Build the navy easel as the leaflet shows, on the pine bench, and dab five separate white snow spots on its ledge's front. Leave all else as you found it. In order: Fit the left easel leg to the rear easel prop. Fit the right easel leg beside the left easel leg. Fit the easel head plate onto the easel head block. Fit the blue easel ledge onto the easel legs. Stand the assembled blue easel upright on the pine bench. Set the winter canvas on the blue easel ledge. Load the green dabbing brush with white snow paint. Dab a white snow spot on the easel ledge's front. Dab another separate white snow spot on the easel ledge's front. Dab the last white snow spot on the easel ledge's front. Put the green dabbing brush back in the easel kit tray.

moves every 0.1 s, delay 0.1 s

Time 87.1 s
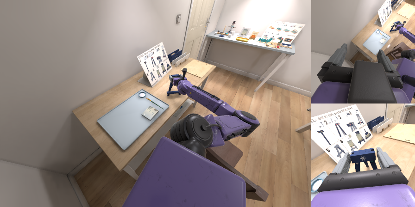C548 R538617434486526596599501514082e591594311 L419463269492565575597523490094e449503203 E440548

R501495480
R499493461499501500500e513482474
R489500450492506499500e514463485
R477510447484512499512e508455508 Le499500500
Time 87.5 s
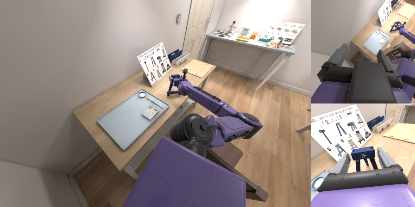C549 R538616427487526596599501513082e594590305 L419463269492566575597523490094e449503203 E440548

R464521449478517499500e499461531
R457529450475519500500e489472547
R454533449473520501500
R454533448472520502500
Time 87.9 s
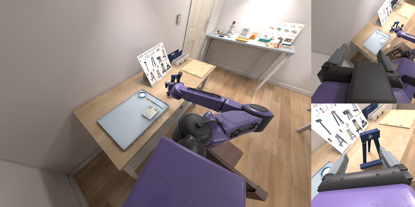C548 R528621411502546589600502497094e593579317 L419463269492565575597523490094e449504203 E440548

R453532446472520503500
R452530446473520505500
R451530446473520506500
R450529447474521507500
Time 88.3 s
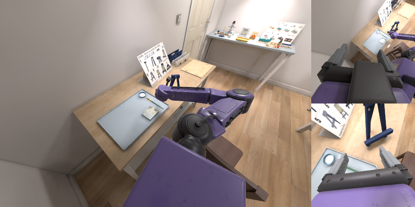C548 R513631395517570569597502475094e581577336 L419463269492565575597523490094e448504203 E440548

R450529447474521509500
R449528446475520510500
R449527446476520512500
R451525449477519512500
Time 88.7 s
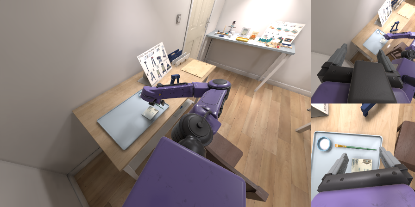C549 R498641378521588543589501454094e566576349 L419463269492565575597523490094e448504203 E440548

R464518462483515509500
R479510478490509506500
hold
hold
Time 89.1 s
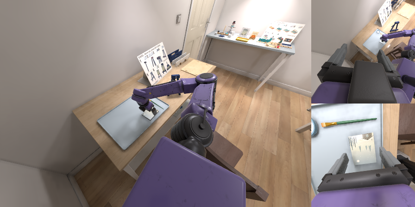C548 R487646367519595525581500441094e559574353 L419463269492565575597523490094e449504203 E440548

hold
hold
R501511502
R502520504
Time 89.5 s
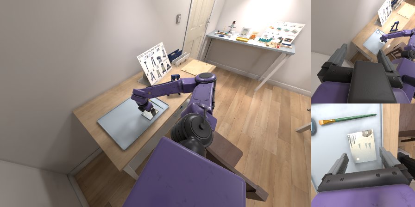C548 R487646367517595524580500441094e559574354 L419463269492565575597523490094e448504203 E440548

R503525505
R503523506
R503517504
R502511503
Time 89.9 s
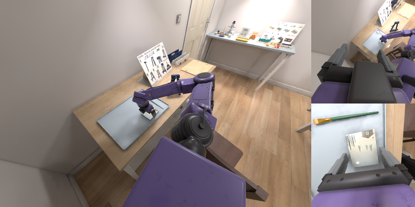C549 R488654368518595524580500441094e557574354 L419463269492565575597523490094e448504203 E440548

hold
R501502500500500500460
R500501500500500500460
R500500500500500500460
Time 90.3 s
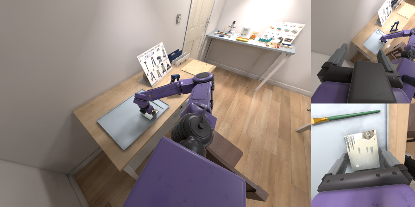C548 R488656369518596524580500441084e557574354 L419463269492565575597523490094e448504203 E440548

R500500500500500500490
R500497500500499500490
R501482501499498501490
R503466502498494501500
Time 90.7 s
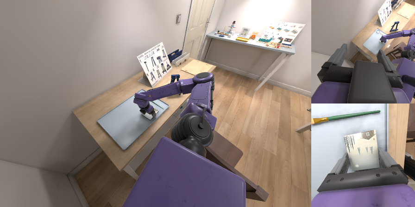C549 R488655369517596524581500441084e558574354 L419463269492565575597523490094e449504203 E440548

R507465505495484503500
R511474508492473504500e534508478
R515485511490465504500 Le500500500
R517491513488461504500
